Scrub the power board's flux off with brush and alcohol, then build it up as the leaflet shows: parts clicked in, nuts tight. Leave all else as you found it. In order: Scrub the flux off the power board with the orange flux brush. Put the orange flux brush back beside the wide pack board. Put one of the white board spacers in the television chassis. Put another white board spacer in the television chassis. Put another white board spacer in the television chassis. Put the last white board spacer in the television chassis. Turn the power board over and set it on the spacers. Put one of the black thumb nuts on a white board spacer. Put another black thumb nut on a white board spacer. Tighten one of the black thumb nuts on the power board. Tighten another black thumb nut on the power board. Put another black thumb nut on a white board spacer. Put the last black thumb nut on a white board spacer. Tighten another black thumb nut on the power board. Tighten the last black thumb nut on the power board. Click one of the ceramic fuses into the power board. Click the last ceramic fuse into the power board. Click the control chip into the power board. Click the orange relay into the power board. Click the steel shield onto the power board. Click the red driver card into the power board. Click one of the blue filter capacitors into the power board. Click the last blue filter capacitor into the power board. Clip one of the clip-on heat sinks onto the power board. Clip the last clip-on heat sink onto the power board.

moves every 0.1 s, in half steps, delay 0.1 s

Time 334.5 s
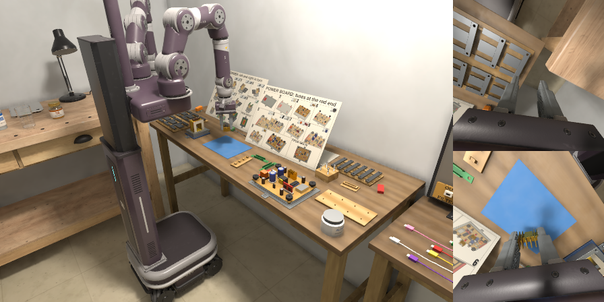C528 R495644579500600501400500500033e486519567 L390632685500600499419501558034e389506673

R542498402500524500500e526502423
R542500400498526500500e530502424 Le500500500
R542500400498526500500e532500424
R540500397498528500500e530500424
R540500399498528500500e521504425
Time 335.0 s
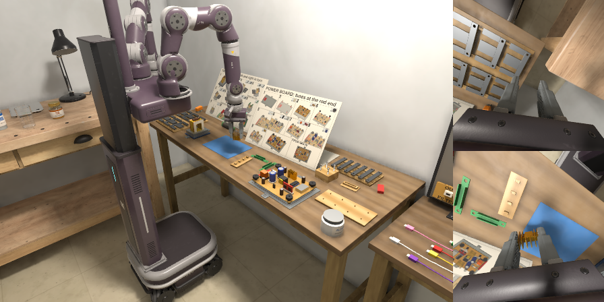C528 R507644552500600501403500523033e493519546 L390632685500600499419500558034e389507673

R542500400498528500500e517506426
R542500400498528500500e511508427 Le500500500
R542500400498528500500
R542500398498528500500
R542500398498528500500
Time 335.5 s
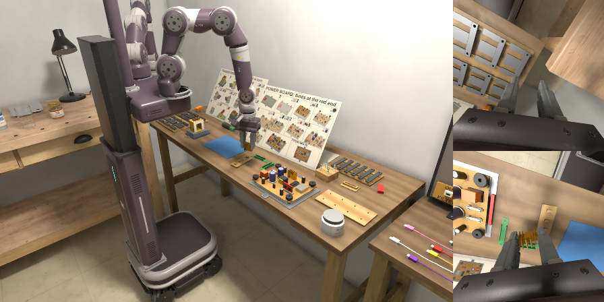C528 R519644526500600501412500548033e497522526 L390632685500600499419500558034e389507673

R542500400498528500500
R540500401498528500500
R540500401498528500500
R542500400498528500500
R539506405498526500500
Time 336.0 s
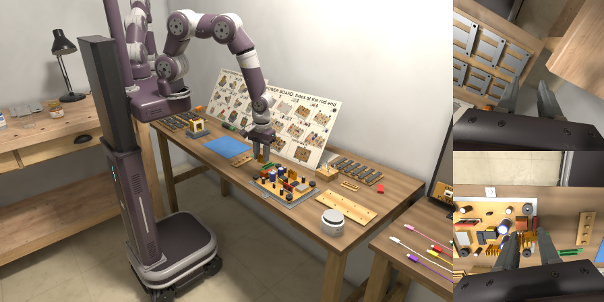C528 R531644496500600501429499571033e499527510 L390632685500600499419500558034e389507673

R536518413496524499500
R526530435496518499500
R512542468
R504538491498502498500
R498520500
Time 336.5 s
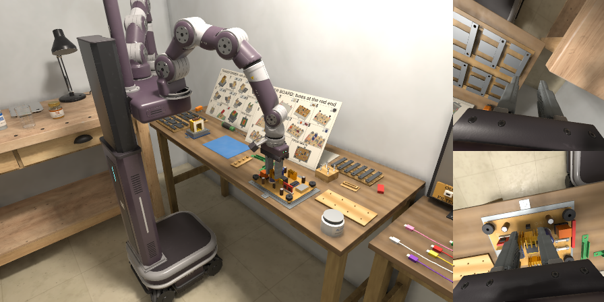C528 R537652483500600500439500579033e503538502 L391632684500600499419500558034e389507672

hold
hold
hold
R500502500
R498506500
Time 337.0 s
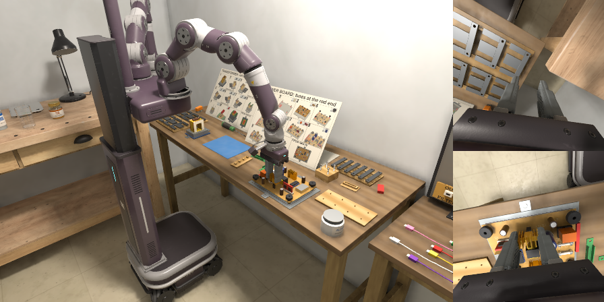C528 R537653483501600500439501579033e503539502 L390632685500600499419500558034e389507672

R498508500500502502500
R498508500
R498510500500500500500
R498510500
R498510500
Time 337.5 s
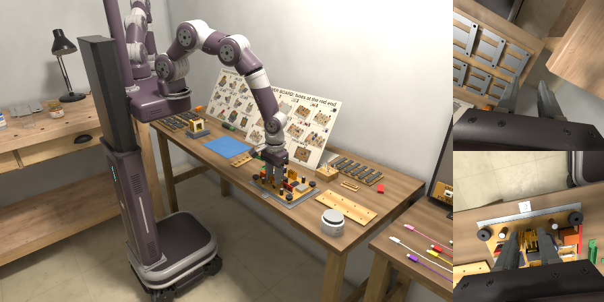C528 R537656483500600500439500580033e504541501 L391632685500600499419500558034e389507672

R498510500
R498508500
R498508502
R498510502
R498510500
